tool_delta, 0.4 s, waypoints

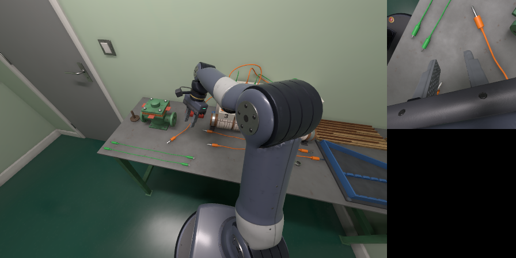R -20 432 433, -28 94 -20, -59 0 81, 38. Base. Head 12 48. Camera 1453, 0 74 67, 100 0 0

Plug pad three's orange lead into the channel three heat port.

R472571593489538519500 B500500500
